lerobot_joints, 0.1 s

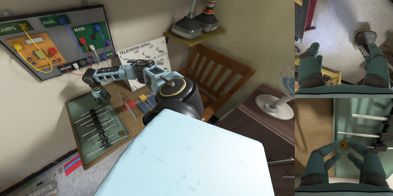R joints 58 49 -70 72 72 -80 -44, 533 -342 829, 0 -1 -100, 41 91 -1, 17, tips 18 -17 131, 19 17 131, -19 17 131, -19 -17 131. L joints -67 77 94 122 100 -115 110, 304 440 1112, 0 0 -100, 0 -100 0, 112, tips 19 66 131, 19 -66 131, -19 -66 131, -19 66 131. Torso joints 723. Base. Head -66 52. Camera 83 -68 1416, 25 -56 -79, -91 -41 0
{"right_j1.pos": 58.2, "right_j2.pos": 48.8, "right_j3.pos": -69.8, "right_j4.pos": 72.4, "right_j5.pos": 71.5, "right_j6.pos": -79.8, "right_j7.pos": -44.0, "right_grip.pos": 15, "right_thumb_x.pos": 18.5, "right_thumb_y.pos": -16.7, "right_thumb_z.pos": 131.3, "right_index_x.pos": 18.6, "right_index_y.pos": 16.8, "right_index_z.pos": 131.2, "right_middle_x.pos": -18.6, "right_middle_y.pos": 16.8, "right_middle_z.pos": 130.9, "right_ring_x.pos": -18.6, "right_ring_y.pos": -16.7, "right_ring_z.pos": 131.0, "left_j1.pos": -67.2, "left_j2.pos": 76.7, "left_j3.pos": 94.3, "left_j4.pos": 121.8, "left_j5.pos": 100.1, "left_j6.pos": -115.1, "left_j7.pos": 110.5, "left_grip.pos": 100, "left_thumb_x.pos": 18.6, "left_thumb_y.pos": 66.0, "left_thumb_z.pos": 131.1, "left_index_x.pos": 18.6, "left_index_y.pos": -66.1, "left_index_z.pos": 131.0, "left_middle_x.pos": -18.6, "left_middle_y.pos": -66.1, "left_middle_z.pos": 131.0, "left_ring_x.pos": -18.6, "left_ring_y.pos": 66.1, "left_ring_z.pos": 131.1, "t1.pos": 722.8, "forward.pos": 0.0, "left.pos": 0.0, "turn_left.pos": 0.0, "pan.pos": -66.1, "tilt.pos": 52.0}

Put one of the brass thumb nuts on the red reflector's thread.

{"right_j1.pos": 56.9, "right_j2.pos": 48.8, "right_j3.pos": -69.5, "right_j4.pos": 72.4, "right_j5.pos": 71.0, "right_j6.pos": -79.1, "right_j7.pos": -37.9, "right_grip.pos": 15, "right_thumb_x.pos": 17.9, "right_thumb_y.pos": -17.1, "right_thumb_z.pos": 130.9, "right_index_x.pos": 18.6, "right_index_y.pos": 17.0, "right_index_z.pos": 131.2, "right_middle_x.pos": -18.6, "right_middle_y.pos": 17.1, "right_middle_z.pos": 130.9, "right_ring_x.pos": -18.6, "right_ring_y.pos": -17.1, "right_ring_z.pos": 131.0, "left_j1.pos": -67.2, "left_j2.pos": 76.7, "left_j3.pos": 94.2, "left_j4.pos": 121.8, "left_j5.pos": 100.1, "left_j6.pos": -115.1, "left_j7.pos": 110.5, "left_grip.pos": 100, "left_thumb_x.pos": 18.6, "left_thumb_y.pos": 66.0, "left_thumb_z.pos": 131.1, "left_index_x.pos": 18.6, "left_index_y.pos": -66.1, "left_index_z.pos": 131.0, "left_middle_x.pos": -18.6, "left_middle_y.pos": -66.1, "left_middle_z.pos": 131.0, "left_ring_x.pos": -18.6, "left_ring_y.pos": 66.1, "left_ring_z.pos": 131.1, "t1.pos": 722.8, "forward.pos": -0.1, "left.pos": 0.0, "turn_left.pos": 0.0, "pan.pos": -66.0, "tilt.pos": 52.0}
